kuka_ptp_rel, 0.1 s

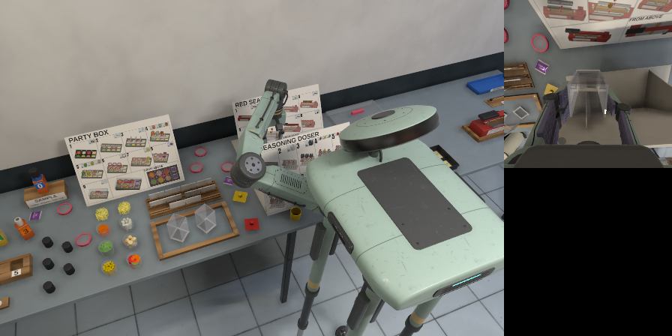R joints -73 113 71 109 -117 -98 -35, 639 90 1003, 2 1 -100, -12 -99 -1, 55. Torso joints 610. Base. Camera -470 604 2107, 65 -25 -72, -36 -93 0

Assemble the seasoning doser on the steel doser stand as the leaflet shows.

PTP_REL {A1 3.01, A2 0.81, A3 -0.32, A4 -0.10, A5 -0.68, A6 -0.14, A7 -3.72}
GRIP(53.0)
SET_torso({t1 -1.4})
